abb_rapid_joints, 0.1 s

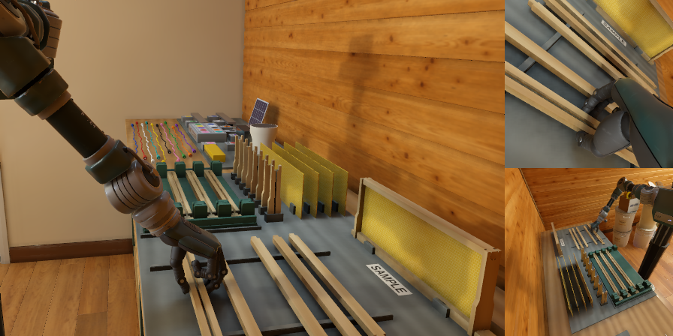R joints 76 111 -128 101 19 -6 70, 258 -559 896, 0 -2 -100, 96 -26 1, 22, tips 15 27 124, 24 63 125, 6 64 125, -10 40 65, -21 39 59. Torso joints 828. Base. Camera -58 -1281 1323, 49 84 -25, 87 -50 3
MoveAbsJ [76.2,110.6,-127.5,101.2,18.6,-5.7,70.1], vmax, fine, tool0;
g_MoveTo 21.6;
Set_thumb [14.9,26.7,124.0];
Set_index [23.7,63.1,125.2];
Set_middle [6.4,63.6,125.1];
Set_ring [-9.8,40.3,65.5];
Set_little [-21.2,39.5,58.8];
Set_torso [827.5];
Set_base [0.0,0.0,0.0];

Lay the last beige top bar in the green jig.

MoveAbsJ [74.5,110.7,-125.9,101.7,19.0,-5.7,70.0], vmax, fine, tool0;
g_MoveTo 5.2;
Set_thumb [19.0,62.7,107.5];
Set_index [20.7,45.9,117.8];
Set_middle [5.5,46.8,116.6];
Set_ring [-9.8,39.9,63.0];
Set_little [-20.6,39.5,56.2];
